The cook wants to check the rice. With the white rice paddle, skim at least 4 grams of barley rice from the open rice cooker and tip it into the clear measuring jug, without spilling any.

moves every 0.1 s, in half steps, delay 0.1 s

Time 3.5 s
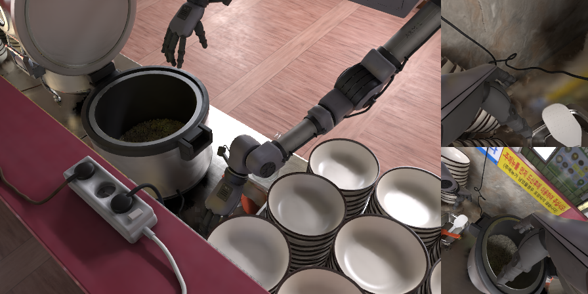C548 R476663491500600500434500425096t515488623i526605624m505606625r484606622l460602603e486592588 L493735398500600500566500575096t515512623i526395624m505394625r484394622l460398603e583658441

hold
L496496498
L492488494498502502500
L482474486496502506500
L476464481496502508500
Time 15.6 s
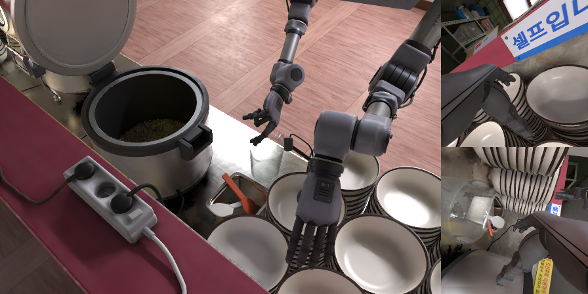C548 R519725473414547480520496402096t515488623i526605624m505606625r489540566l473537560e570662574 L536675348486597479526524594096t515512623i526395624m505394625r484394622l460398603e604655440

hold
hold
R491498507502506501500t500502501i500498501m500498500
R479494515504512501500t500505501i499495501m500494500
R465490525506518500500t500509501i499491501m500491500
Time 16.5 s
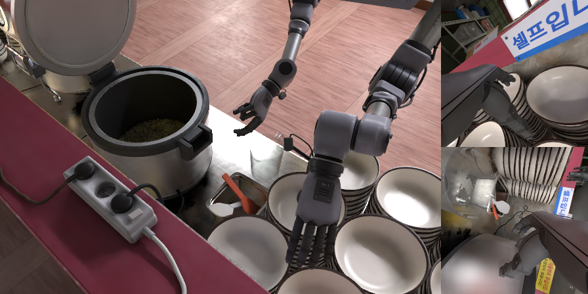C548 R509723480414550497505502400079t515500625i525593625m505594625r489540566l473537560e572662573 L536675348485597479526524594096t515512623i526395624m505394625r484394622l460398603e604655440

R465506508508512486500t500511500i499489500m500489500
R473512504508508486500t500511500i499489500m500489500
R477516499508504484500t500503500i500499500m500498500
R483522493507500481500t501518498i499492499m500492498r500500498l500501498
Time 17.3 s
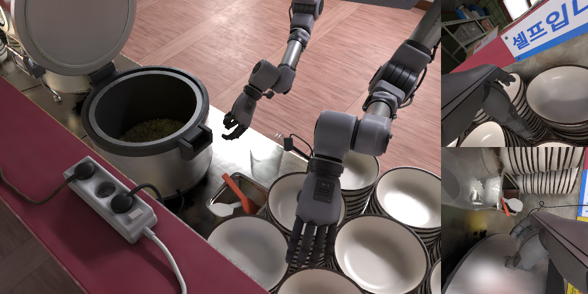C548 R500730479428569507502513401042t515518624i523575625m505576625r489540566l473538559e572668564 L536675348485597479526524594096t515512623i526395624m505394625r484394622l460398603e604655440

R519524445504478480500t499500500i500499500m500500501r500501500l500499500
R526520433503472482500i500503501m500502501r500500501
R528514423502468484500
R529506421501466487500t500495501l500500501
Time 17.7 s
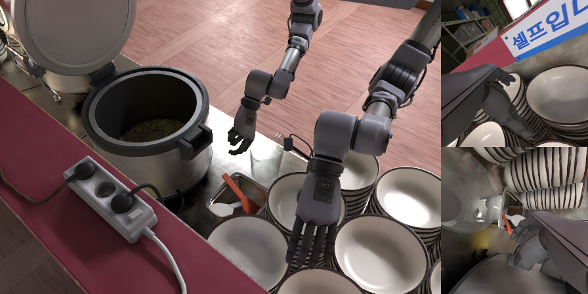C548 R505736464440580496524514404036t515522624i523573625m505574625r489540566l473537559e570673554 L536675348486597479526524594096t515512623i526395624m505394625r484394622l460398603e604655440

R527498420500464489500
R523490419501462492500
R518484421501464496500
R515480424503464499500
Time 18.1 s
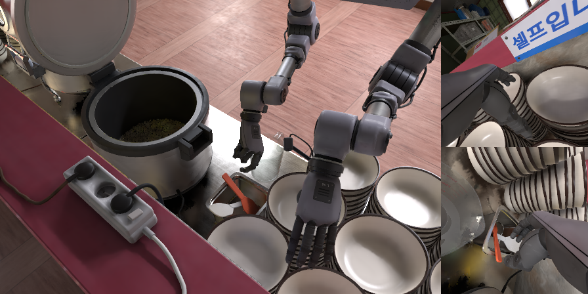C548 R511735446448583482550513414040t515519624i523574625m505575625r489540566l473537560e566678542 L536675348486597479526524594096t515512623i526395624m505394625r484394622l460398603e604655440

R512478430503466499500
R508480445502472501500
R504488467502482501500
R501494486
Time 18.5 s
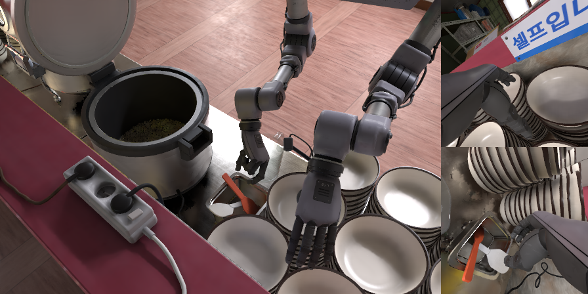C548 R514731432453583472568514428040t515519624i523574625m505575625r489540566l473537560e562681529 L536675348486597479526524594096t515512623i526395624m505394625r484394622l460398603e604655440

R500498496500498500500
hold
hold
R494514498t500503500i500498500m500498500
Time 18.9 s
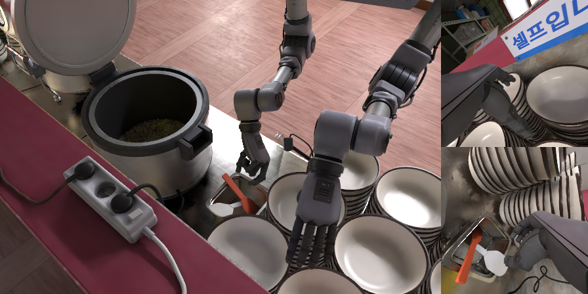C548 R514731431453583471570515430040t515519624i523574625m505575625r489540566l473537560e561681527 L536675348486597479526524594096t515512623i526395624m505394625r484394622l460398603e604655440

R489530496t500502500i500499500m500499500
R482554491t501510498i500496499m500496499r500500499l500500499
R477572487t500501500i500499500m500499500l500501500
R475578486t500503500i500498500m500498500
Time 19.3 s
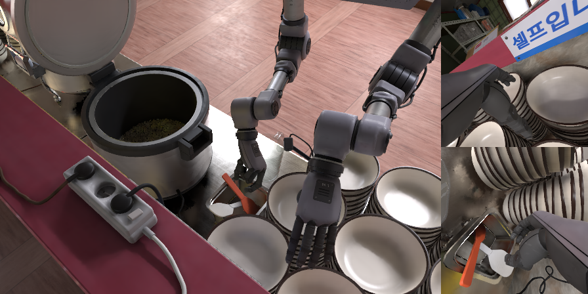C548 R511740429453584471570515430032t515525624i523572625m505572625r489540566l473537559e557682526 L536675348486597479526524594096t515512623i526395624m505394625r484394622l460398603e604655440

R476578489500498500500t501509498i500495499m500495499r500500498l500500498
R480570490t500499500i500501500m500499500r500500501l500499500
R484558492i500500501r500500501
R490544494i500502501m500501501l500500501
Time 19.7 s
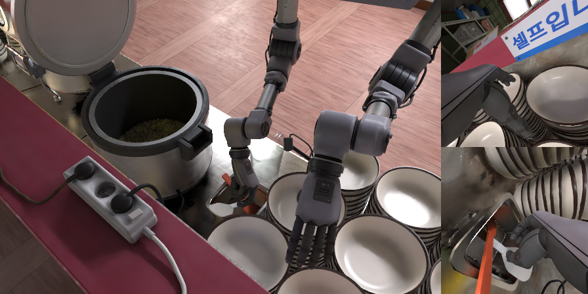C548 R506756427453584471570515430026t516528623i523570625m505569625r489540565l473537559e549682521 L536675348486597479526524594096t515512623i526395624m505394625r484394622l460398603e604655440

R495536496
R497524497
R498514499
hold
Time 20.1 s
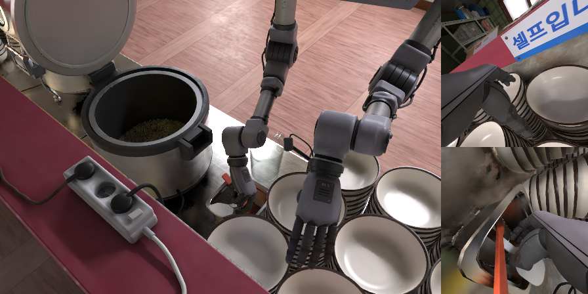C548 R505763426453584471570515430032t515524624i523571625m505570625r489540566l473537559e546682517 L536675348486597479526524594096t515512623i526395624m505394625r484394622l460398603e604655440

hold
R500500500
hold
Rt500501500i500498500m500498500
Rt500505500i499494500m500495500
Rm500495500
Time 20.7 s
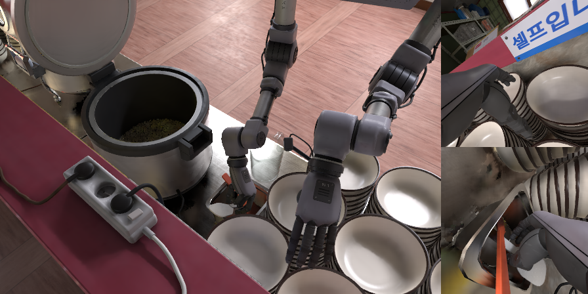C548 R505764426453584471570515430030t515524624i523570625m505569625r489540566l473537559e545682516 L536675348486597479526524594096t515512623i526395624m505394625r484394622l460398603e604655440

Ri499494500m500495500
Rt500503501i499494500m500495500
Rt500503501i499494500m500495500
Rt500504500i499494500m500494500
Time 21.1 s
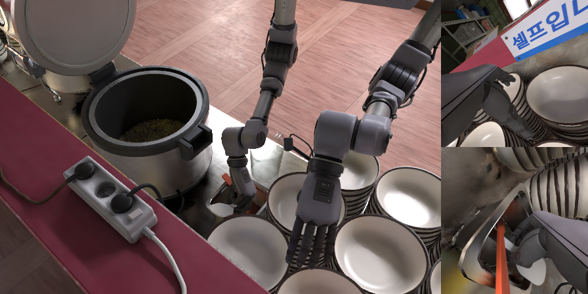C548 R505764426453584471570515430019t515529625i522562626m505563626r489540566l473537559e545682516 L536675348486597479526524594096t515512623i526395624m505394625r484394622l460398603e604655440

Rt500502499i500498499m500499499
Rt500508497i500496498m500497498r500500499
Rt501515495i500494497m500495497r500500497l500500498
Rt502518495i499492497m500493497
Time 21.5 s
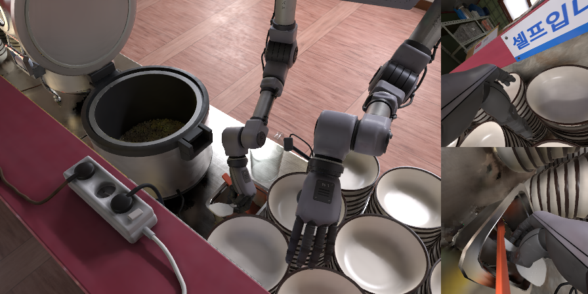C548 R505764426453584471570515430016t515529624i522560625m505561625r489540566l473537559e545682516 L536675348486597479526524594096t515512623i526395624m505394625r484394622l460398603e604655440

Ri499491497r500500497l500500497
Rm500493497r500500497
Rl500500498
Rr500500497l500500498
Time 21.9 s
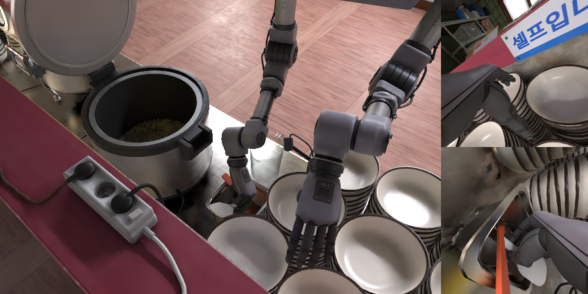C548 R505764426453584471570515430015t515531624i522561625m505561625r489540562l473538556e545682516 L536675348486597479526524594096t515512623i526395624m505394625r484394622l460398603e604655440

R498498499
R493492497497500503500r500501497l500500498
R484486492493500506500
R478478489492500510500r500501498l500501498
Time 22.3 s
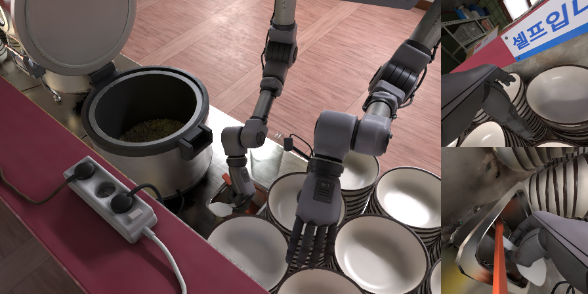C548 R503762425452582469570515430015t515531624i522561625m505561625r488541559l473538554e545682517 L536675348486597479526524594096t515512623i526395624m505394625r484394622l460398603e604655440

R473468487490502513500
R470458482492504516500r500501498l500501498
R470446478492504516500
R477426476495508507500
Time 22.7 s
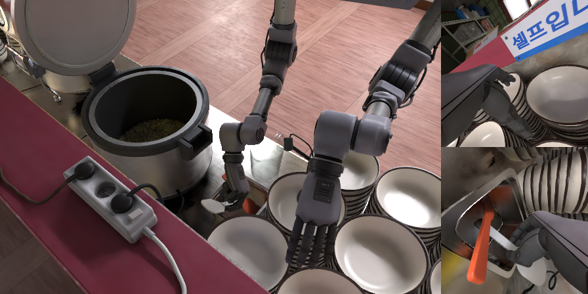C548 R497754422444575465567517428015t515531624i522561625m505561625r488542557l473539552e545682518 L536675348486597479526524594096t515512623i526395624m505394625r484394622l460398603e604655440

R483410483498510495500r500501499l500501499
R487398489498510482500
R487392495498510471500
R483396500499508465500
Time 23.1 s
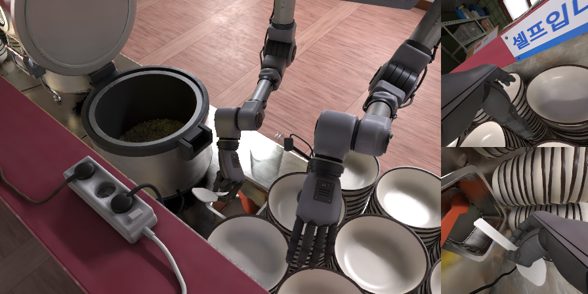C548 R494733418447578468563511423015t515531624i522561625m505561625r488543555l472539551e544682519 L536675348486597479526524594096t515512623i526395624m505394625r484394622l460398603e604655440

R476402506499506465500
R472406513497504464500
R467412517497504463500
R461418523498506461500
